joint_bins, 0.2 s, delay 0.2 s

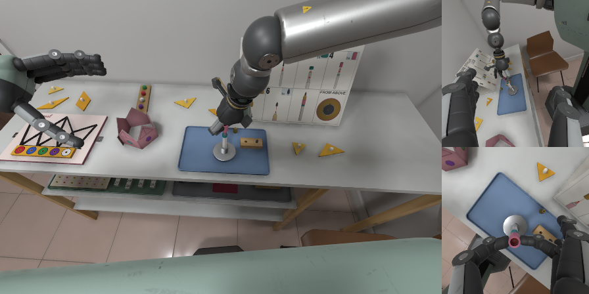R joints 117 25 -116 118 -57 0 -124, 509 -44 145, 26 17 -95, 58 -81 2, 13, tips 0 -17 128, 23 77 145, 0 13 130, -23 78 145. L joints 26 81 -3 119 -59 58 127, 405 224 362, -4 -93 -36, -90 19 -40, 126, tips 0 76 145, 23 -74 147, 0 -74 147, -23 -74 147. Torso joints 669. Camera 125 -3 604, 56 -4 -83, -7 -100 0

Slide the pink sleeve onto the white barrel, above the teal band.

126 128 127 128 129 126 127 0 128 128 128 128 128 128 128 128 128 128 128 128 128 128 128 128 128 128 128 255 128 128 128 128 128 128 128 128 128 128 128 128 128
